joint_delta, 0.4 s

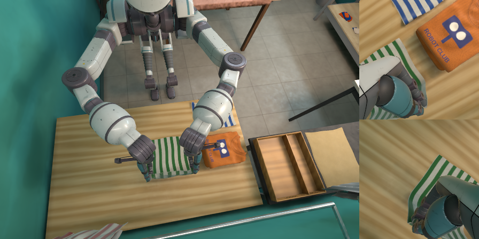R joints 136 23 -92 65 88 -86 -139, 996 -125 959, 77 0 -64, -64 -1 -77, 0, tips 21 48 154, 31 63 155, 6 61 155. L joints 136 22 -90 64 87 -88 -137, 996 116 970, 77 1 -64, 64 0 77, 0, tips 15 -48 155, 30 -56 152, 6 -64 154. Torso joints 266. Base. Camera 1019 5 1814, -33 8 -94, 15 99 3

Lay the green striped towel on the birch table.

R499538503583497495544501t502521492i498487494m500494497 L496540505587498493546500t508476492i499506497m501505498 T503
